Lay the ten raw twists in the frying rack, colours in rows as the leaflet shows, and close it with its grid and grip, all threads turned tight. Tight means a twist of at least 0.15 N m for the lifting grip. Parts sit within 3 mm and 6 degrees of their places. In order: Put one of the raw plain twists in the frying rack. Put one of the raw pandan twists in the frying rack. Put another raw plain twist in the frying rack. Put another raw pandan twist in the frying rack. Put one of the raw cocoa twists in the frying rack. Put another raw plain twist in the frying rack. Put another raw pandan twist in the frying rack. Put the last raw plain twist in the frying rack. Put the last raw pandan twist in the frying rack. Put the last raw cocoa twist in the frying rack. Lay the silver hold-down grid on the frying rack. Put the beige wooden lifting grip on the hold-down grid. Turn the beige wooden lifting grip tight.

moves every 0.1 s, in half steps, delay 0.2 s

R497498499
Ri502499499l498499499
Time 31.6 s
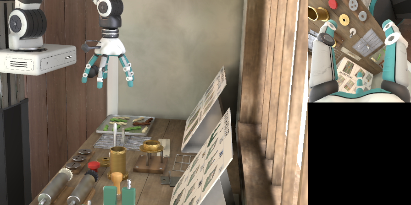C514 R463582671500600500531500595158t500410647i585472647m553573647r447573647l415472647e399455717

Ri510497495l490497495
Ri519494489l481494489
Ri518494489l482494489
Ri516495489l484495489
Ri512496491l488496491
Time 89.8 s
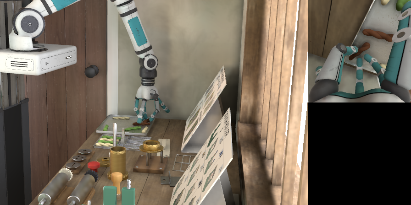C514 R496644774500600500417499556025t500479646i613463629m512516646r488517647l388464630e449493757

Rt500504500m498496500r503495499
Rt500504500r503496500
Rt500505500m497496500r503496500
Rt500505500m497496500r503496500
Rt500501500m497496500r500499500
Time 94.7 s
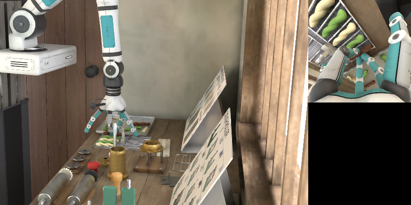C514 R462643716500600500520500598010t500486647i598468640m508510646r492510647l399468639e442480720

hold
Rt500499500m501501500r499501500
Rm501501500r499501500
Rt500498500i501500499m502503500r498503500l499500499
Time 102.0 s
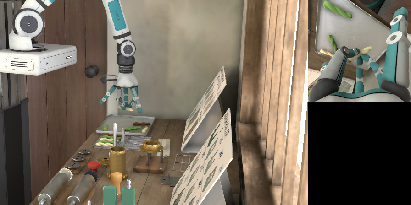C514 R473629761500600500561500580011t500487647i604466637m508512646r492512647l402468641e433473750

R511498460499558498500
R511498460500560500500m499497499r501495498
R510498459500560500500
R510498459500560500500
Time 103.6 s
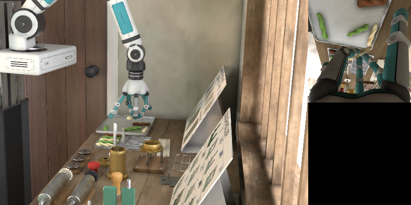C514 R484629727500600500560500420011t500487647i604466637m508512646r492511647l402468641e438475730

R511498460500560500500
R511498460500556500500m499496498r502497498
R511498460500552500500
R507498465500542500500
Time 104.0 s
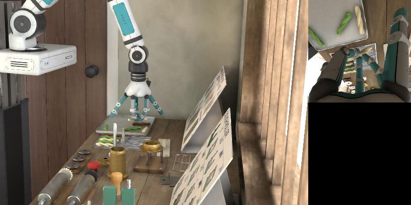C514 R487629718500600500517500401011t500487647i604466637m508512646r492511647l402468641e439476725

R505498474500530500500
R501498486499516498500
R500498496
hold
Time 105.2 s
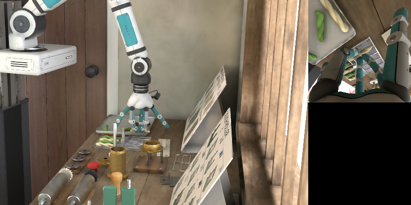C514 R489640711499600500488500401011t500487647i604466637m508511646r492511647l402468641e445484719

R497512499t500504499m499498499r501497499
R497506499t500501500m500499500r500499500
Rt500500499m500501500r500501500
Rt500499500
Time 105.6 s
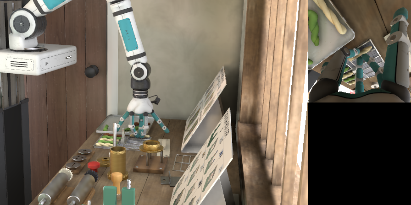C514 R489644711500600500487500401011t500487647i604466637m508511646r492511647l402468641e448488719

Rm501501500r499501500
Rt500499500
Rt500497500m502502500r498502500
Rt500497499
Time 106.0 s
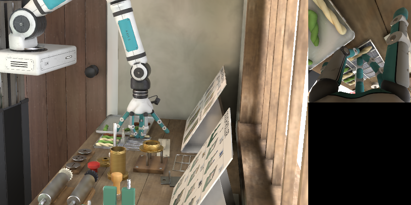C514 R489644711500600500487500401014t500486647i604466637m509513647r491513647l402468641e448488719

Ri502499498l496499498
Ri505498496m501500500l491497494
Ri506498494m500499500l490497493
Ri506498495m500499500l494498495
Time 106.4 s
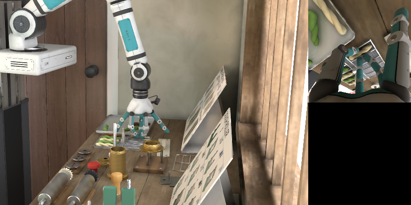C514 R489644711500600500487500401019t500483646i605466636m510514646r490515647l400467639e448488719

Ri504499496m499500500l496499496
R499492498i503499497l496499497
R499486498
R496488498i504499496r500499499
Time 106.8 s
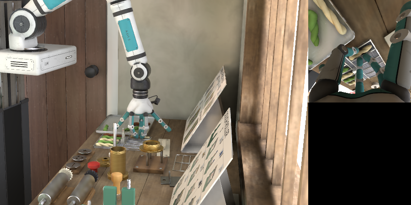C514 R489644711500600500487500401019t500483646i611463630m510514646r490515647l394465635e448488719

Ri504499496l496499497
Rl496499496
Ri504499496l496499496
R498496501l497499497
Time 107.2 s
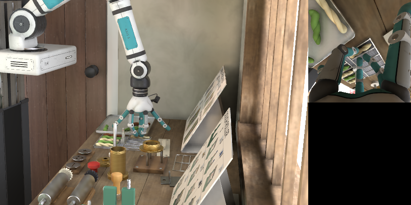C514 R489642711500600500487500401018t500483646i610464632m510514646r490514646l391465632e447486719

R497482502
R490466504500498500500
R480460510500494500500
R471462518501488502500t500498500m502502500r499502500
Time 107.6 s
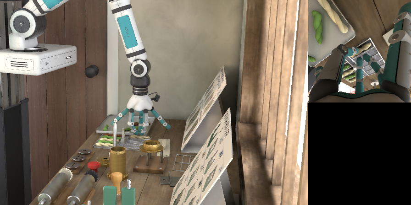C514 R489639712500600500487500401018t500483646i611464631m510514647r490514646l387464629e446485720

R464468525501474502500t500497500r498503500
R457476529500460500500m502502500
R453482534500448500500
R449486536501442502500
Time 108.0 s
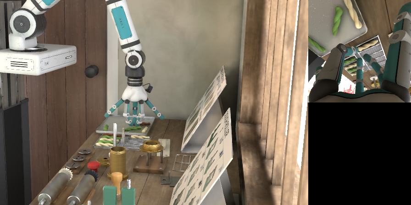C514 R482632716500600500502500400022t500480646i611464631m511515646r489515646l387464629e440478722

R448492534501442502500
R448496534499442503500
R448498534499442503500
R448498534500442500500
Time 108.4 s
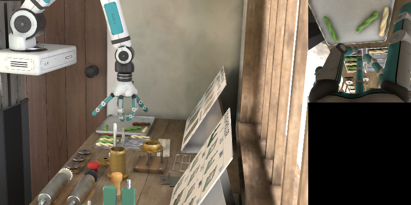C514 R471630724499600499545500411024t500480646i611464631m512516646r488517646l387464629e435472727

R447500535500442500500
R448502537498442501500
R451506535498442501500
R452508532501444502500
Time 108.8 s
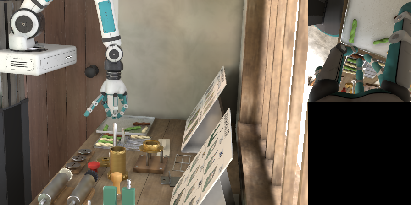C514 R460630732499600498580500439024t500480646i611464631m512516646r488517646l387464629e432470732

R457512529501446502500
R464514522500450500500
R476516515500460500500
R486516508500472500500
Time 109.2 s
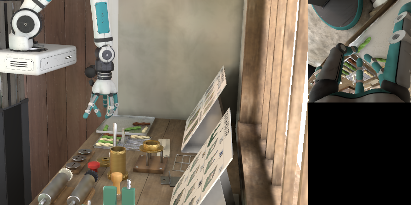C514 R451632739499600497598500478024t500480646i611464631m512516646r488517646l387464629e432469738

R492514502500484500500
hold
hold
hold
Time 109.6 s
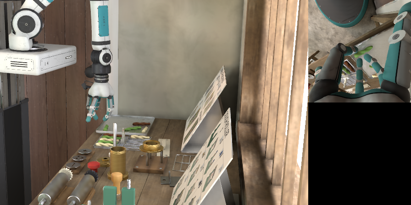C514 R448636741499600497600500497024t500480646i611464631m512516646r488517646l387464629e434472741

R512512497
R527526498
R524532497
R517530497
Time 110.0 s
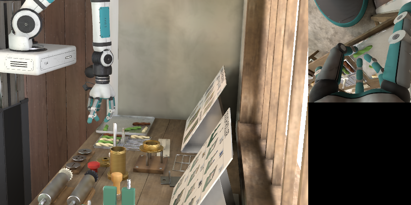C514 R450638741500600497600500497024t500480646i611464631m512516646r488517646l387464629e436473741

R508522498
R499514498
R497506499
hold
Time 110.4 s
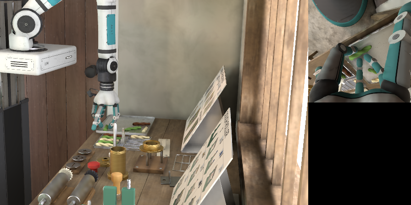C514 R454644740499600497600501497024t500480646i611464631m512516646r488517646l387464629e443480741

hold
Rt500501500i502499498m499499500r500499500
Rt500504500m497496500r502497500
hold
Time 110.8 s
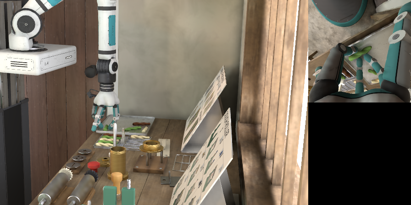C514 R454644740499600497600501497024t500480646i611464631m512516646r488517646l387464629e443481741

Rt500504500m497496500r503497500
Rt500504500m497496500r503497500
Rt500504500m497496500r503497500
Rt500501500m499499499r502496500
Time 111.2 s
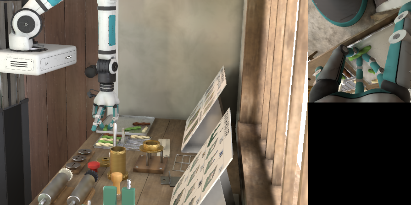C514 R454644740499600497600501497016t500484646i611464631m509512647r490514646l387464629e443480741

Rm499498499r500499500
Rt500504497i501500499m497496497r501498498l502500502
Rt500506497i498501502r502498498l506502505
R497498499i496501503
R499490498t500504498i496501503m498496498l506502505
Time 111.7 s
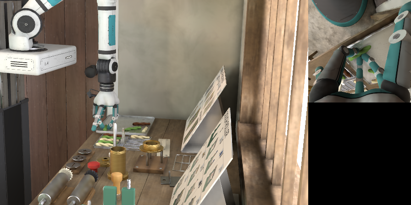C514 R454644740499600497600501497012t500485647i611464631m508511647r492512647l387464629e443480741

R498480497499502498500i497501503l506502505
R496474498i495502504r501497498l506502505
R497472499500500500500
R497472499
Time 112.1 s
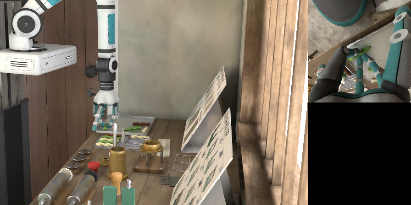C514 R454642740500600496600500496011t500487646i606465635m507511647r492512646l395466635e442479741

R497480499
Ri498501501r500499500
hold
hold
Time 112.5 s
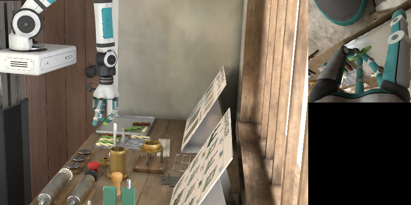C514 R454637740500600496600500496010t500486646i602467638m507510647r492511645l399467639e437474740

R502482496i497501502m498496498
R508466490
R512466481500502500500
R519474474500506500500
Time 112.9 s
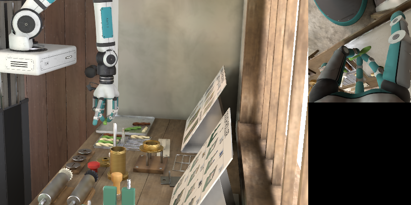C514 R454636740500600496600500496010t500487646i600468639m507511647r492511646l399467639e436473740

R527480467500520500500
R534486463500536500500
R534492460500550500500
R536494459500558500500
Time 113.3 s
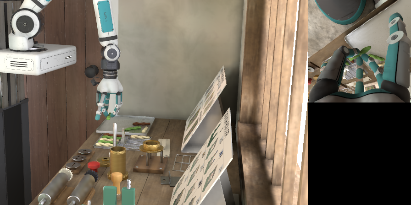C514 R459630735500600497599500489010t500487646i598469641m507511647r492511646l399467639e431469735

R535496457500560500500
R533498458499562498500
R534498460499562498500
R534498460500562500500
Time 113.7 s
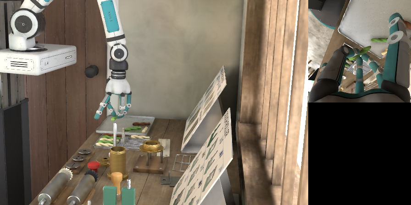C514 R467629726498600497586501449010t500487646i597469641m507511647r492511646l399467639e433470729

R536498459500560500500
R535498457499560498500
R533498458499562498500
R536498459500560500500m499495498r501499500
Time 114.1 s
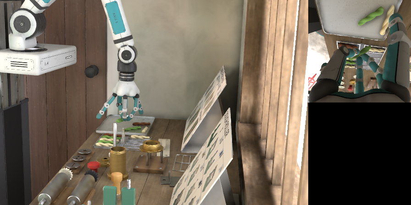C514 R475629717497600499553500415010t500487646i597469641m507511647r492511646l399467639e436473724

R536498459500558500500
R532498461500554500500
R525498468499544498500
R517498478499530498500
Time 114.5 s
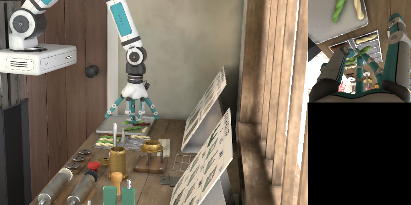C514 R484629709496600500509500400010t500487646i597469641m508510647r493511646l399467639e438476719

R509498488500516500500
hold
hold
hold
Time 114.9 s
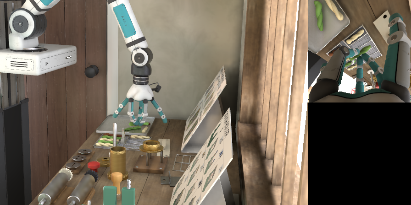C514 R488629704496600501484500401010t500487646i597469641m508510647r493511646l399467639e440478716

hold
R497518499
R497538499500502500500
R497546499
R497544499
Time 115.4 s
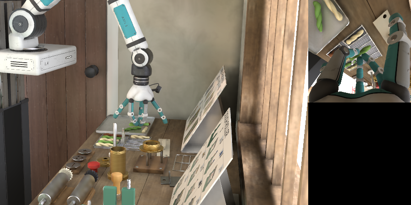C514 R488630704497600501484500401010t500487646i597469641m508510647r493511646l399467639e441479716

R497538499
R497528499499502498500
R497518499
R497512499t500503499m498497498r500499499
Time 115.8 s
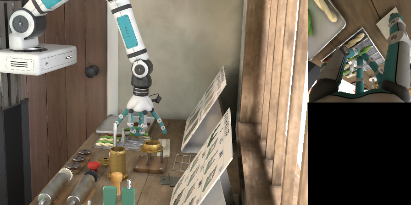C514 R488640704496600501483500401010t500487646i597469641m508510647r493511646l399467639e446486715

R497506499t500501500m499499500
Rt500499500m500501500r500501500
Rm501501500
Rt500499499r499501500
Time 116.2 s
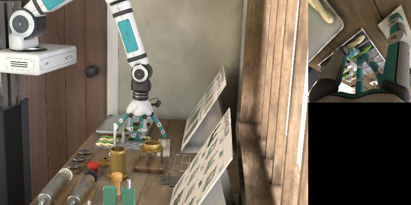C514 R488644704497600500482500402010t500486646i597469641m508510647r493511646l399467639e448489714

Rt500499500m501501500r499502501
Rt500498500i502499499m502502500r498502501l499500499
Ri508497494m502503500l494498495
Ri511496492r498501500l491497493
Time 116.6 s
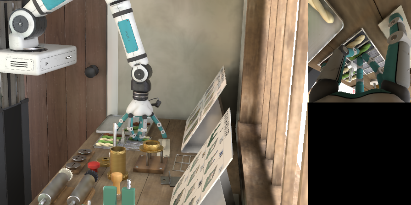C514 R488644704497600500482500402013t500485646i597469641m509511647r492512646l399467639e448489714

Ri510497492l491497492
Ri508498493m500501500l494498494
R499492498i504499496l497499497
R499486498i504499496
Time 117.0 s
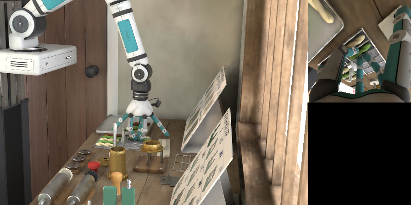C514 R488644704497600500482500402018t500483646i608465633m511514647r491513646l390465632e448489714

R497488499i506498494
hold
Ri506498494l496499496
Ri504498496
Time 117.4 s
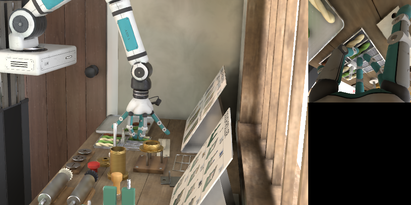C514 R488642704497600500482500402018t500483646i608465633m511514647r490514646l390465632e447487715

R499500498502498499500
R499500498502488499500i504499496
R500502500500482500500i503499497
R498506501500486500500
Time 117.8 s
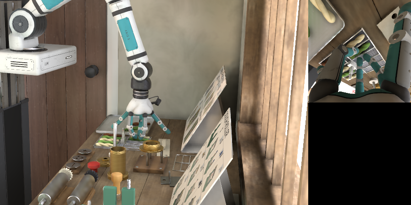C514 R488642704497600501484500401018t500483646i611464631m511514647r490514646l390465632e447487714

R497508499i503499497
hold
R499500498
Rt500501500i501500499m498498499r501499500l497499497
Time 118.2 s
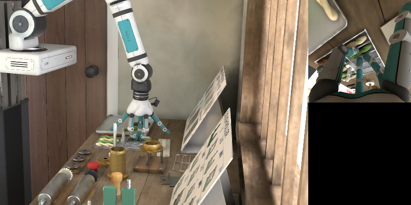C514 R488644704497600500492500400018t500483646i611464631m511514647r490514646l390465632e448489714

Rt500504500m497495499r503496500
Rm497496500
R497498499t500504500m497496500r503496500
Rt500504500m497496500r503496500
Rt500504500m497496500r503496500
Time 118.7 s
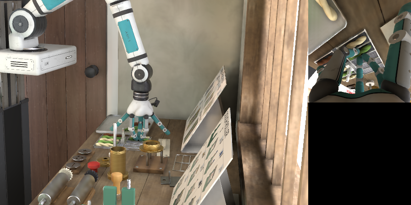C514 R488644704497600500492500400010t500487646i610464632m508511647r492511647l389464631e448489714

Rt500501500m498498499r501498499l498499498
Rt500501499i501500499m498498498r501498498l500499499
Rt500501498i499500500l501500500
R497500499500504500500t500502498m499499498
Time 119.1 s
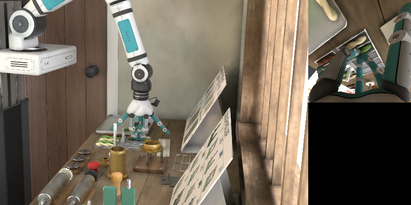C514 R488644704497600500492500400007t500488647i610464632m507509648r493509648l389464631e448489714

R497500499500510500500l499500499
R497498499500510500500
R496498498500510500500t500501499i503499498r501499499l497499498
Rt500501500i502500499m499500500l499500499
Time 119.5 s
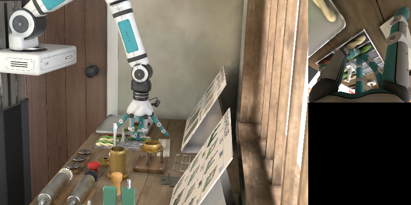C514 R488644704497600501487500401007t500488646i606466636m507509646r493509647l394466635e448489714

Rt500499500i501500499m500501500r500501500
Rm501501500r499501500l501500501
Rt500498500m501501500r499501500l503501502
Rt500498500m501501500r499502500l503501502
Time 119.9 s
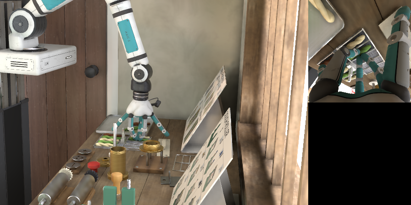C514 R488644704497600501484500401008t500488646i606466636m507509646r493509647l394466635e448489714

Rt500496500m502503500r498503500l501500501
Rt500496500i503499498r498503500l498499498
Ri505498496m502503500r498503500l496498497
Ri505498495l495499496
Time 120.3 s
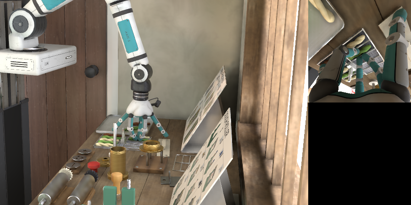C514 R488644704497600501484500401013t500485646i603467637m509511646r491511646l395466636e448489714

Ri505498495l496499496
Rt500500501l496499496
Ri506498495l496499496
R497492499l497499498
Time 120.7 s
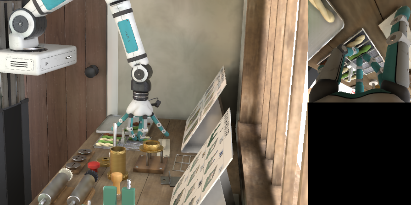C514 R488644704497600501484500401018t500483646i606465635m510513646r490514646l392465634e448489714

R497486499
Rl496499496
Ri503499497l496499496
R499498498
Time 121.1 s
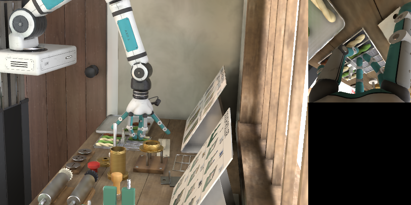C514 R488642704497600501484500401018t500483647i611464631m511513646r490514646l391465633e447488714

Rl498499498
R497496499
R497484502
R498470504
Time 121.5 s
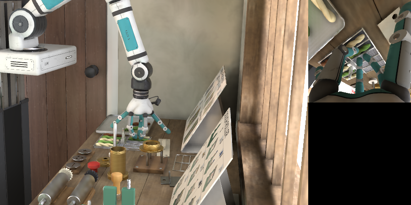C514 R488642704497600501484500401018t500483647i611464631m511513646r490514646l388464629e447488714

R497462511500498500500
R499462517500494500500t500498500m501502501r499502500
R500468526500480500500t500497500m501503500r498503500
R498474532500464500500
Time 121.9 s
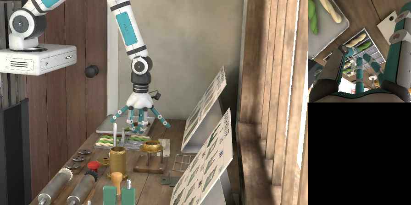C514 R488636706497600500486500401018t500483647i611464631m511513646r490514646l387463629e444483716

R500480535500452500500m501502500
R500486538500446500500
R499490540500444500500
R499492540501444502500
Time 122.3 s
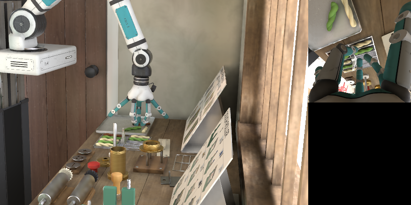C514 R489631713497600499515500401024t500480647i611464631m512516646r488516646l387463629e442479721

R499496540501444502500
R499498540502444499500
R499500540502444499500
R499502540500444500500
